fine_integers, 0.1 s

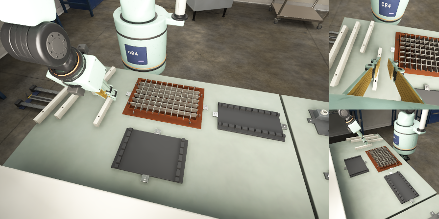R 509 9 85, -43 2 -90, 1 100 2, 30. Camera 909 310 581, -60 -10 -79, -20 98 3
50883,911,8463,-99,-26954,-296,2998

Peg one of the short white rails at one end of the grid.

52505,-1232,7263,-92,-27027,-74,2998
